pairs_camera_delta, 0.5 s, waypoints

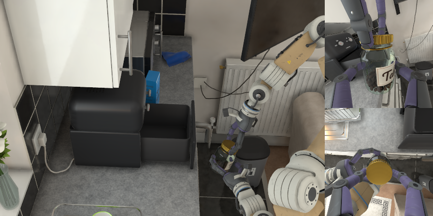R 242 134 1423, -33 80 50, 1 -52 85, 53, tips 0 -34 146, 0 35 146. L 222 186 1458, -28 -56 78, 90 13 41, 61, tips 0 38 146, 0 -40 146. Camera 1256, 2 -76 -65

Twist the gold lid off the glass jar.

R: position x=+1 y=-2 z=-1 rotation rx=+9.2 ry=-22.8 rz=-13.9 grip=-15 thumb thumb_x=+0 thumb_y=+30 thumb_z=-10 index index_x=+0 index_y=-42 index_z=-17 | L: position x=-1 y=+1 z=+1 rotation rx=-0.1 ry=+0.1 rz=-0.1 grip=-15 thumb thumb_x=+0 thumb_y=-30 thumb_z=-8 index index_x=+0 index_y=+44 index_z=-15
